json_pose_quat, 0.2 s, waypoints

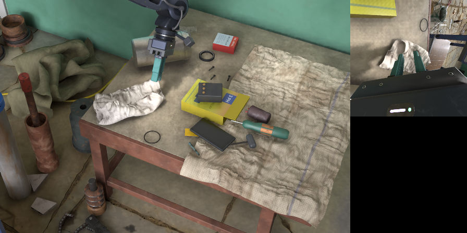R 922 -52 91, -52 -29 -80, -68 -43 59, 26. Camera 172 -1022 1246, 44 51 -74, 76 -65 0
{"arm": {"position": [0.922, -0.052, 0.091], "rotation": [0.265, 0.829, -0.464, -0.166], "gripper": 0.026}}

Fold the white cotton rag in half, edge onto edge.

{"arm": {"position": [0.930, -0.055, 0.084], "rotation": [0.296, 0.778, -0.512, -0.211], "gripper": 0.029}}
